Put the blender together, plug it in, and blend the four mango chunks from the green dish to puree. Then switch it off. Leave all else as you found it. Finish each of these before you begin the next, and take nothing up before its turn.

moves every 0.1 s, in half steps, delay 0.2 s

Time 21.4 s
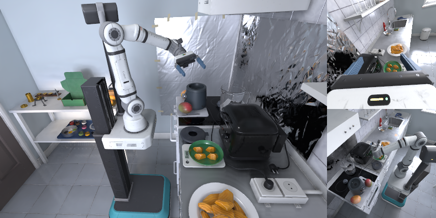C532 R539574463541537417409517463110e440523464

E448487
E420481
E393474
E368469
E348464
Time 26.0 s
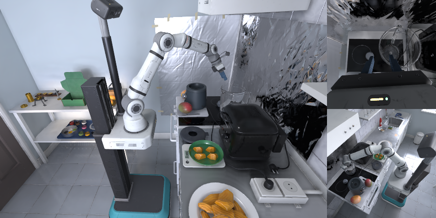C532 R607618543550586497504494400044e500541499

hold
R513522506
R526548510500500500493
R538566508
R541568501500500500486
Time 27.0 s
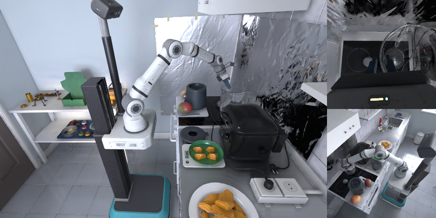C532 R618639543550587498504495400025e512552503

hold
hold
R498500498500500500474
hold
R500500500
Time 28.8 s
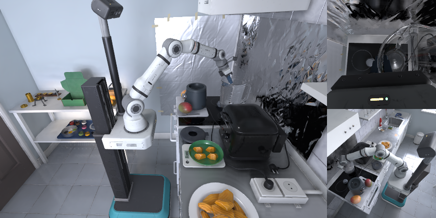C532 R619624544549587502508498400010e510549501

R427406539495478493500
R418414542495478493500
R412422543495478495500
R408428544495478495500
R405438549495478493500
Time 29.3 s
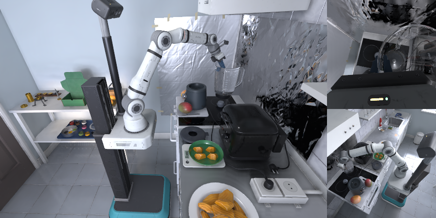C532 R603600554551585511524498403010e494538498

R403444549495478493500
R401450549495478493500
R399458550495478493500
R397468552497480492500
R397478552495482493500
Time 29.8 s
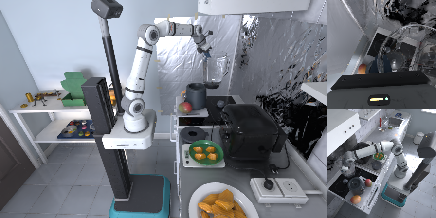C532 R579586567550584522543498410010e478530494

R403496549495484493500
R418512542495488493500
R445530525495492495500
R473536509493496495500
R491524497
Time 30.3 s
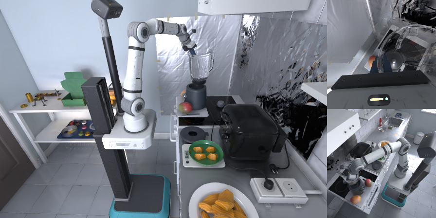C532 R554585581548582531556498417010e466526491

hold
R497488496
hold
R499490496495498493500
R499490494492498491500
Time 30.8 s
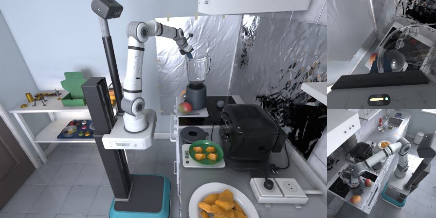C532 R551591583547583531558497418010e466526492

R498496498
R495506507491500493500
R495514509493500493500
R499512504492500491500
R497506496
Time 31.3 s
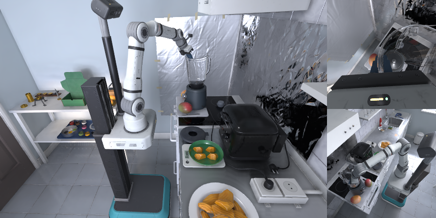C532 R551593584548582530558495419010e466527493

R497504492
R495502495493500497500
R495498495493500497500
R497498496492500499500
R500500498492500499500
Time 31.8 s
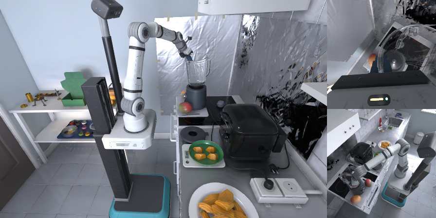C532 R551597584549582528558493419010e467527494

R506506501492500499500
R511512504490500502500
R513514506490500500500
R509514503491500497500
R502508498493500495500
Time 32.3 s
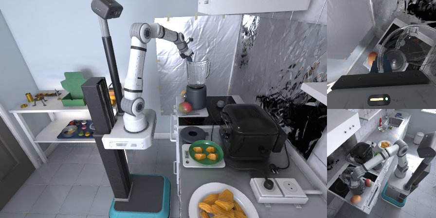C532 R552601585545585526558494419010e470529498

hold
hold
hold
hold
R501514496500500502524
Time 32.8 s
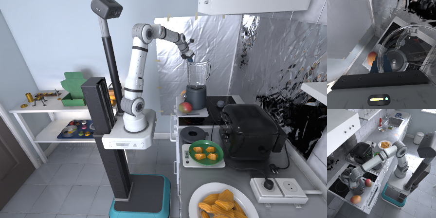C532 R553603586544586524558493419010e472530500

hold
hold
hold
R498502500498500498500
hold
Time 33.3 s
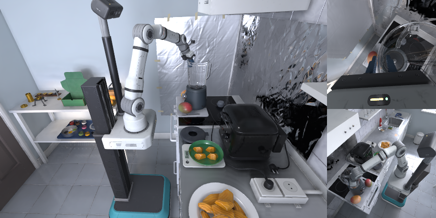C532 R554604586543587525558494419032e472530500

hold
hold
R485472492
R469440483
R453410473502500498500
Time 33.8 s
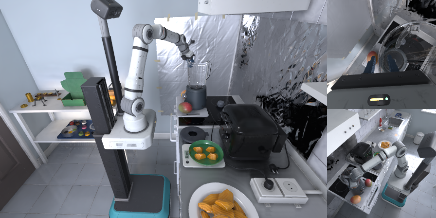C532 R553604586544587524558493419034e472530500

R447402464503498495505
R447404452508496487500
R451410435513496480511
R461424413516500475500
R477442398514504473507
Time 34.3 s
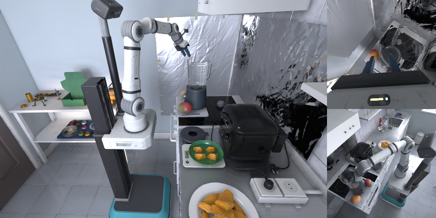C532 R541581577549582529559492420044e460524486

R501470388510508474500
R521494385506512477508
R540522388503514481500
R554544400497514484508
R567562414494514487500
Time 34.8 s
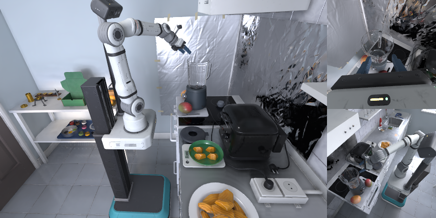C532 R540572549568566533553488416060e441523460

R573576429492512491504
R578586446491506495500
R580590460492502499500
R581596474492498501500
R579598487494494503500
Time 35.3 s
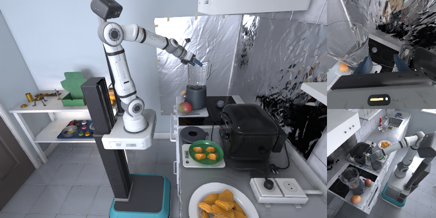C532 R557590530575561524544480413072e439523463

R577602499497490507500
R577600509499488508500
R574598518502484510500
R571596525502482510500
R568596533504482512500
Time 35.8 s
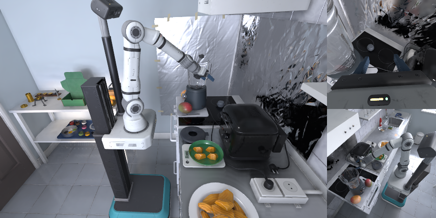C532 R577616528570566528552480417072e463524477

R567596539506480511500
R567594546508478511500
R565592550508478511500
R562592556508478511500
R561590561508480509500
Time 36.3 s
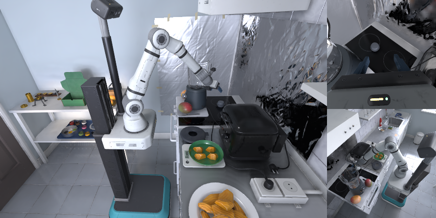C532 R594641538556571543568490428072e493534487

R559586563507480505500
R555582564507482503500
R546568557504488501500
R536552545504494499500
R521526527
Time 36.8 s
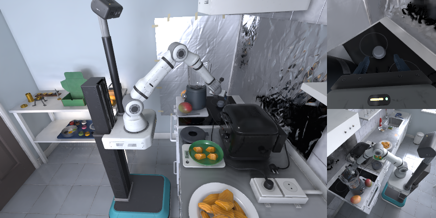C532 R608664553542572556580500440072e519555496

hold
R500498502500500500500
hold
hold
R500516512
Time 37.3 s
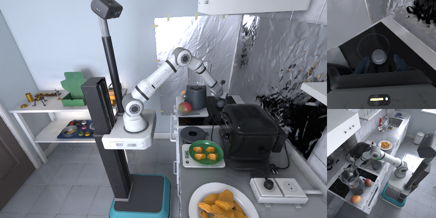C532 R612669558541571557581500442072e524563499

R498532523
R496538527
R500534522500498500493
R505528519
R512526520500500500490
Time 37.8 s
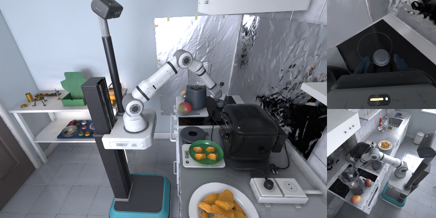C532 R611676562541571557581500442072e526567502

R514522520
R509516515
R505508507
hold
hold
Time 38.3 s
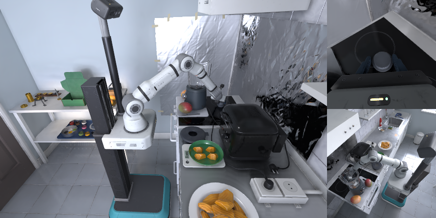C532 R614681566541571557581500442062e529573505

R500498500500500500460
R500498500500500500460
R500500500500500500460
R500500500500500500460
R500500500500500500490
R500500500500500500490
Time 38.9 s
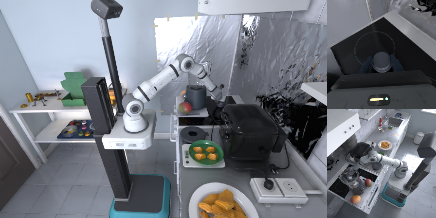C532 R614682567541571557581500442050e529574506

R500500500500500500490
R498500500500500500490
hold
hold
R500500500
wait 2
R500466498
R495432493
R476410467500496500500
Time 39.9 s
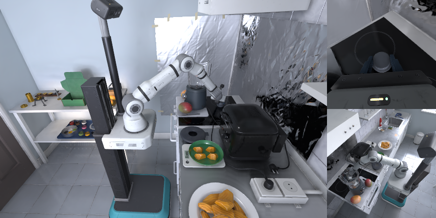C532 R614682567541571558581500442049e529574506

R457416440500494500500
R444428420500492500500
R436444409500492500500
R431458404500490500500
R428466401498490500500
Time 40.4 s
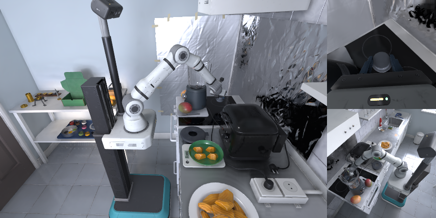C532 R607662556539571559583500445049e520557497

R428472399498488502500
R426476399498488502500
R426482397500488500500
R425486395500488500500
R425490395498486500500
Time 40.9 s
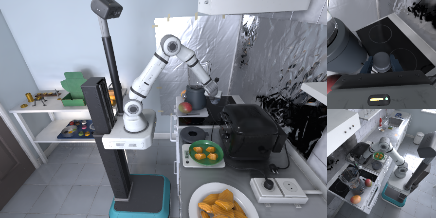C532 R588653530534571562588500452049e507542482

R428492397498486502500
R428496397498488502500
R425500395498488500500
R425506395500488500500
R425510395500490502500
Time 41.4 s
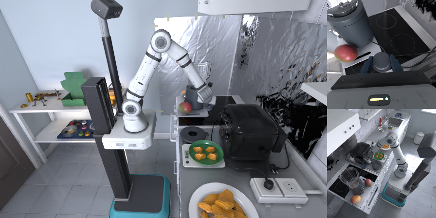C532 R569650504527571565593500462049e496534468

R428518397498490502500
R428526399498490500500
R433542406498490500500
R441556417
R462564444498496502500
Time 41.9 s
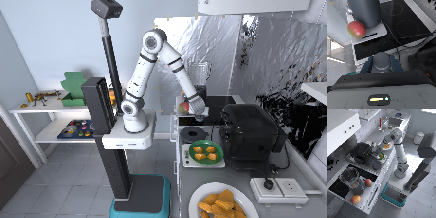C532 R550653477521571568596500471049e490533455

R481562473
R495540493500498500500
R500514498500498500500
hold
hold
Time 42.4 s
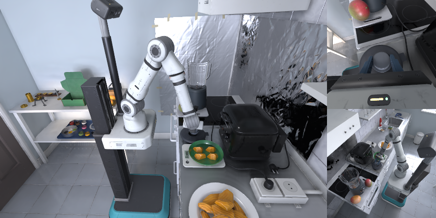C532 R542666465518571568597500474049e497539443

R492510503
R486518502
R488524502
R496526501
R500528500
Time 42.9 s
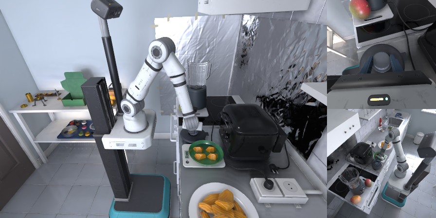C532 R540668465518571568597500475049e498540442

R500526500
R500526498
R500534500
R500536500
R504502499500500500500
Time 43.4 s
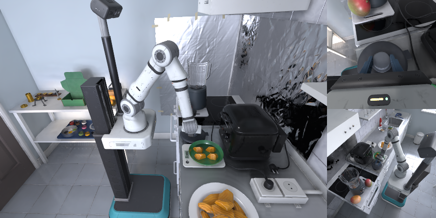C532 R540673465518570570597500475049e503544439

hold
hold
hold
hold
R500496500
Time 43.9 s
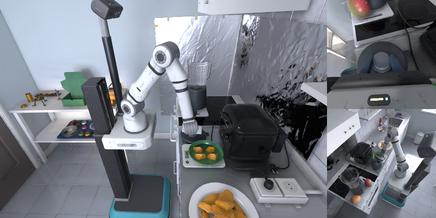C532 R540673465519568571597500474049e502544439

R500468500
R498434500
R484404499497506496500
R469392497493512495500
R463386508490512491500
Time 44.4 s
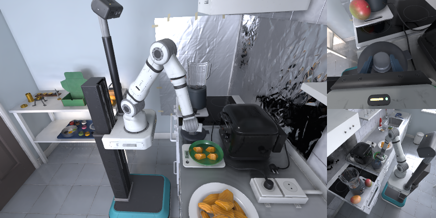C532 R540666465518569570597500475049e497540442

R468386526488510488500
R479388542486506486500
R485390553485502484500
R490394561487498484500
R495396568491496483500
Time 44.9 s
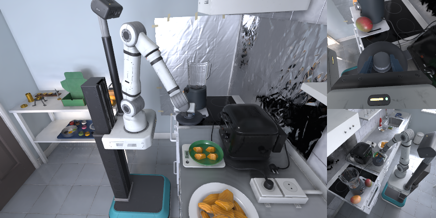C532 R533637469530574561594489466049e462524463

R500400573493494485500
R503402577498492488500
R508404582500492490500
R510406585503494493500
R511410589506494497500
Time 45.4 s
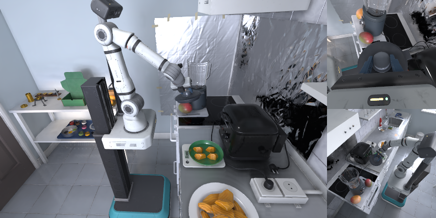C532 R532611487538575555592474472049e429525476

R513412591508494499500
R518416594510494500500
R520420596511494504500
R523424600511496506500
R527428601511498506500
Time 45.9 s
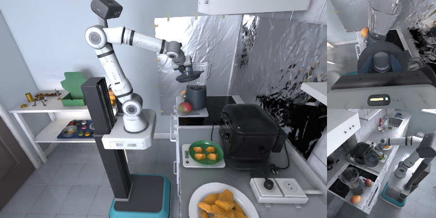C532 R535588510537571559593473475049e422526468

R530432605512498508500
R534438606512498510500
R539446609510500511500
R545456610510502511500
R551470609508502511500
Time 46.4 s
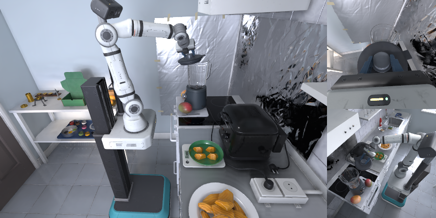C532 R541569536531569566595481475049e435524465

R559490608506502513500
R567520596503506516500
R568546578501508518500
R553560548500506514500
R532558521499504508500
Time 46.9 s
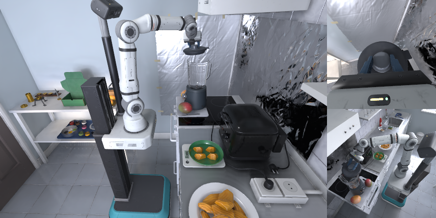C532 R554564564525569568596494472049e459523476

R515536504499504504500
R504514499
hold
hold
hold
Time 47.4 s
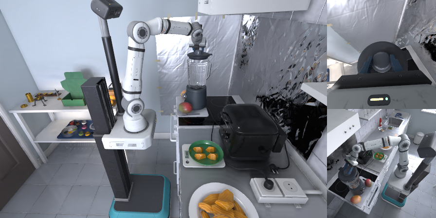C532 R562575570522571567595501468049e469525482

R500508500501498496500
R500516500503500493500
R500524500503500495500
R500528500
R500530500
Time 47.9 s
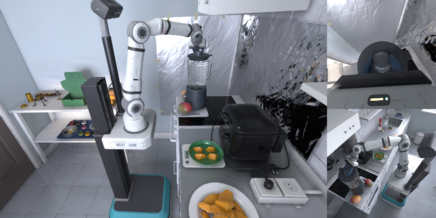C532 R562577570524570568595499468049e468525482

R500530500
R500528498
R502536500
R502538500
hold
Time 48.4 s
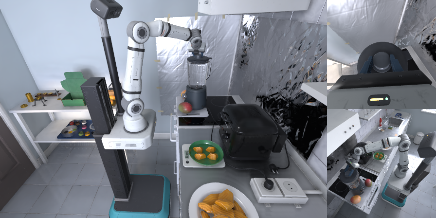C532 R561582570524568570595499468049e469525482

hold
R502518500
R502502500
R502498498
R500496498
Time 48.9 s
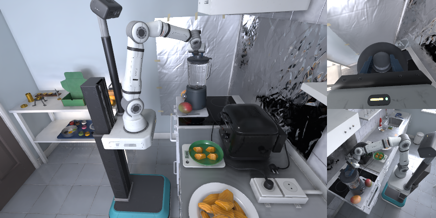C532 R561582570525567570595499468049e468525482

hold
hold
R500496498500500500519
hold
hold
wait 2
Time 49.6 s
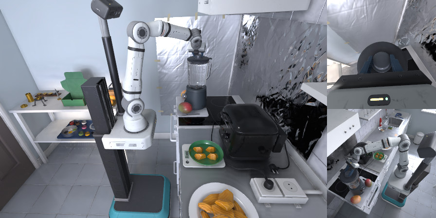C532 R561582570524569568595499468049e468525482

hold
R500498498
hold
hold
hold
hold
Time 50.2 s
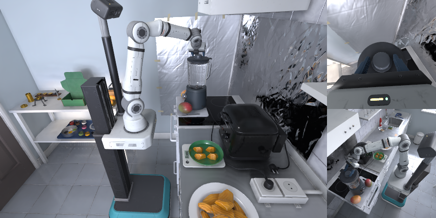C532 R561581570524569568595499468068e468525482

hold
R493476481
R483448460
R467428439506506497500
R457426428513512494497
R459440412519520493500
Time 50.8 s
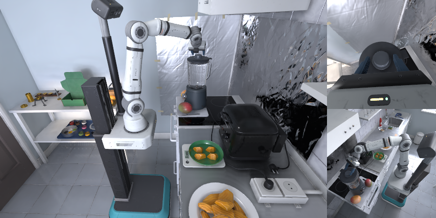C532 R560577566524569568595499468068e465524479

R470456396523530492500
R489476384525540492500
R504490380523546494496
R518502375524550496500
R527510374524552496497
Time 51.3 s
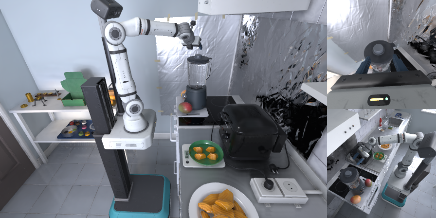C532 R552563542544554572585500448065e439523466

R534518375522554496500
R538524376520558499497
R542530375520560501500
R546534375519560503497
R546538375517560505500
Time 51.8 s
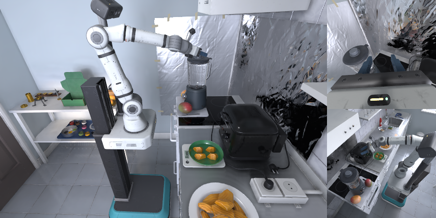C532 R558565510576538553553512416055e423526467

R546540377515560508500
R545544381516558511500
R545546385514556514500
R545546391513554516500
R544546397513552518497
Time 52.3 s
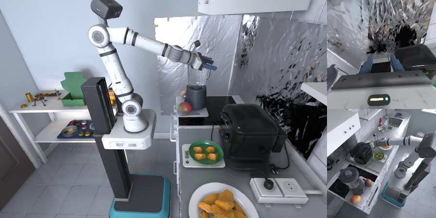C532 R569575478592537514503528404052e426525471

R542548398514552520497
R545552393516552524500
R547556393519552527500
R547560397521552527500
R548562401523550527500
